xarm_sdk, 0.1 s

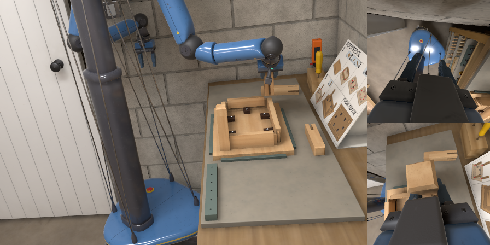R 334 -513 188, 53 46 -71, 65 -76 0, 40. L 241 157 167, 0 0 -100, 57 -82 0, 56. Base. Camera -900 -1380 753, 58 68 -44, 71 -69 -13
right.set_servo_cartesian([333.9, -512.6, 188.0, -179.9, -44.8, 40.6])
right.set_gripper_position(358)
left.set_servo_cartesian([241.3, 157.0, 166.6, 180.0, 0.1, 34.6])
left.set_gripper_position(510)
base.move(0.0, 0.0, 0.0)

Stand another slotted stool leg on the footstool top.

right.set_servo_cartesian([334.0, -512.1, 187.0, -179.8, -44.9, 40.6])
right.set_gripper_position(268)
left.set_servo_cartesian([241.4, 157.3, 166.6, 180.0, 0.1, 34.6])
base.move(0.1, -0.1, 0.0)
